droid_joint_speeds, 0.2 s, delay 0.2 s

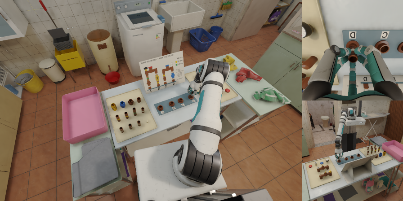R joints 30 70 65 -1 45 -76, 629 -332 80, -1 0 -100, 69 72 -1, 24, tips 0 -20 146, 20 -6 146, 13 17 147, -12 16 146, -18 -6 146. Torso joints 863. Base. Camera 15 170 978, 56 -12 -82, -20 -98 0

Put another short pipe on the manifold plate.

[-0.20, -0.53, 0.78, 0.00, -0.24, 0.20, 0.74, 0.000, 0.000, 0.000, 0.000, 0.000, 0.000, -0.006, -0.004, -0.001, 0.006, -0.008, -0.001, 0.000, 0.000, 0.000, -0.001, 0.000, 0.000, 0.00]
